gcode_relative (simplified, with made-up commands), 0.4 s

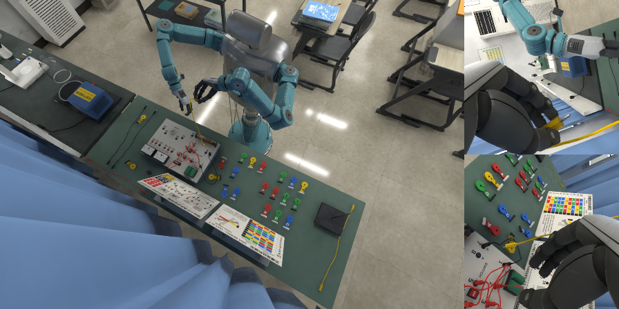R 490 -150 352, 34 -3 -94, 9 100 0, 26, tips 15 26 124, 24 67 125, 6 67 125. L 497 34 614, 77 -28 -57, 35 94 0, 8, tips 14 -34 124, 25 -56 126, 6 -58 125. Base. Camera 848 537 1378, -28 -27 -92, -61 79 -5

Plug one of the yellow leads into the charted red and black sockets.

T2 G91 G1 X0.0 Y0.0 Z0.0 A0.0 B0.0 C0.0 S0.0
M100 (base) 20.8 -126.2 2.4
